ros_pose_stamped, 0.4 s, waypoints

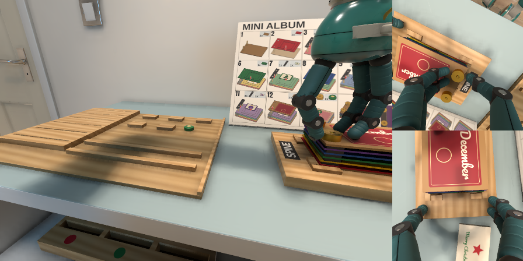R 554 -149 896, -7 37 -93, 97 25 3, 114, tips 0 -66 146, 12 65 147, -12 65 147. L 484 -2 933, 4 -6 -100, -60 80 -7, 30, tips 0 24 145, 12 -23 146, -12 -23 147. Base. Head 30 21. Camera 184 47 1018, 81 47 -36, 50 -87 0
right_pose: {position: {x: 0.5535, y: -0.1490, z: 0.8959}, orientation: {x: -0.597, y: -0.779, z: -0.129, w: 0.142}}
right_gripper: {position: 0.1142}
right_thumb: {thumb_x: 0.0000, thumb_y: -0.0664, thumb_z: 0.1455}
right_index: {index_x: 0.0115, index_y: 0.0647, index_z: 0.1468}
right_middle: {middle_x: -0.0115, middle_y: 0.0649, middle_z: 0.1465}
left_pose: {position: {x: 0.4841, y: -0.0023, z: 0.9326}, orientation: {x: -0.315, y: 0.949, z: -0.034, w: 0.009}}
left_gripper: {position: 0.0297}
left_thumb: {thumb_x: 0.0000, thumb_y: 0.0242, thumb_z: 0.1452}
left_index: {index_x: 0.0115, index_y: -0.0228, index_z: 0.1463}
left_middle: {middle_x: -0.0115, middle_y: -0.0226, middle_z: 0.1467}
base: {forward: 0.0000, left: 0.0000, turn_left: 0.000}
head: {pan: 0.523, tilt: 0.365}

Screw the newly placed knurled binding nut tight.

right_pose: {position: {x: 0.5532, y: -0.1500, z: 0.8913}, orientation: {x: -0.596, y: -0.780, z: -0.131, w: 0.137}}
right_gripper: {position: 0.1128}
right_thumb: {thumb_x: 0.0000, thumb_y: -0.0652, thumb_z: 0.1457}
right_index: {index_x: 0.0115, index_y: 0.0655, index_z: 0.1468}
right_middle: {middle_x: -0.0115, middle_y: 0.0646, middle_z: 0.1466}
left_pose: {position: {x: 0.4838, y: -0.0009, z: 0.9305}, orientation: {x: -0.313, y: 0.946, z: -0.081, w: 0.026}}
left_gripper: {position: 0.0301}
left_thumb: {thumb_x: 0.0000, thumb_y: 0.0239, thumb_z: 0.1451}
left_index: {index_x: 0.0115, index_y: -0.0237, index_z: 0.1466}
left_middle: {middle_x: -0.0115, middle_y: -0.0227, middle_z: 0.1465}
base: {forward: 0.0000, left: 0.0001, turn_left: 0.000}
head: {pan: 0.524, tilt: 0.364}
